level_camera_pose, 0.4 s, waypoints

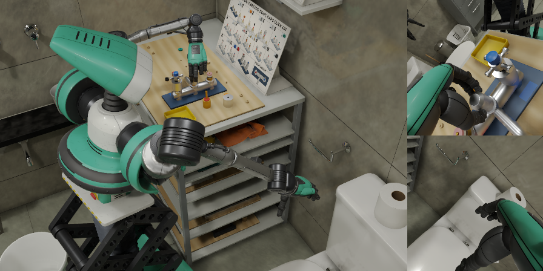R 233 1112 929, 0 100 0, 78 0 63, 96, tips 15 -12 123, 21 106 124, 4 106 125, -13 107 122, -28 104 102. L -79 1105 1601, 0 100 0, -5 0 100, 28, tips 14 -21 124, 24 -65 126, 7 -63 126, -9 -40 66, -21 -39 59. Base. Camera 2045, -2 67 75, 100 4 0
R558778482500600500578500563096t500500500i500500500m500500500r500500500l500500500 L480776650500600500495500600028t500500500i500500500m500500500r500500500l500500500 B500500500

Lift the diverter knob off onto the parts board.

L480776650499600500452499588010t502485497i499508498m499508496r499500495l501499495
